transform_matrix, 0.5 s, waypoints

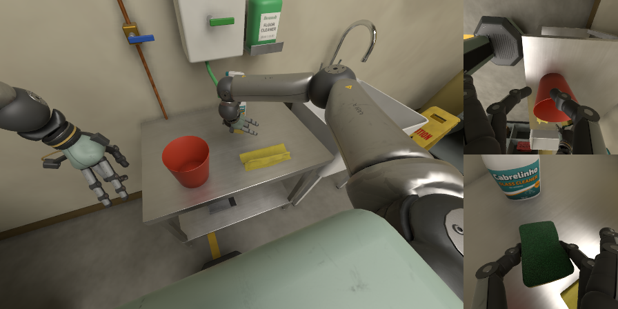R 687 -257 87, 45 -33 -83, -56 -83 2, 49, tips 0 -34 145, 23 95 136, 0 33 147, -23 96 135. L 477 188 231, -1 -27 -96, 100 -2 0, 29, tips 0 24 145, 23 -103 129, 0 -23 147, -23 -102 130. Camera 127 -25 632, 58 -21 -79, -34 -94 0
right matrix: 0.694 -0.562 0.451 0.687 -0.455 -0.827 -0.330 -0.257 0.558 0.024 -0.829 0.087; gripper: 0.049; thumb: 0.000 -0.034 0.145; index: 0.023 0.095 0.136; middle: 0.000 0.033 0.147; ring: -0.023 0.096 0.135
left matrix: 0.021 1.000 -0.009 0.477 0.964 -0.023 -0.266 0.188 -0.266 -0.003 -0.964 0.231; gripper: 0.029; thumb: 0.000 0.024 0.145; index: 0.023 -0.103 0.129; middle: 0.000 -0.023 0.147; ring: -0.023 -0.102 0.130

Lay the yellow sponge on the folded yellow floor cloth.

right matrix: 0.539 -0.808 0.236 0.654 -0.700 -0.586 -0.407 -0.298 0.468 0.054 -0.882 0.093; gripper: 0.032; thumb: 0.000 -0.027 0.144; index: 0.023 0.094 0.136; middle: 0.000 0.022 0.145; ring: -0.023 0.094 0.136
left matrix: 0.021 1.000 -0.009 0.477 0.964 -0.023 -0.265 0.189 -0.265 -0.003 -0.964 0.231; ring: -0.023 -0.103 0.129
